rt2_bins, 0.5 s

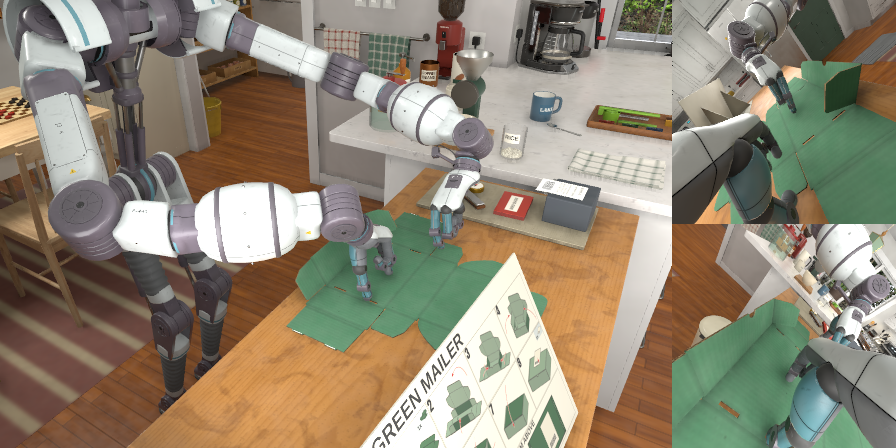R 760 -96 22, 19 -1 -98, 5 100 0, 52, tips 20 8 153, 20 106 154, 8 54 91. L 850 114 30, 16 -12 -98, 8 99 -11, 36, tips 23 -19 141, 23 -97 143, 9 -54 93. Base. Camera 1132 -930 725, -42 74 -52, 88 48 -2

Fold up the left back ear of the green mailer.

0 128 128 128 128 128 128 149 128 128 128 128 128 128 128 128 128 128 116 113 128 127 127 177 128 129 128 128 128 128 128 128 128 128 128 128
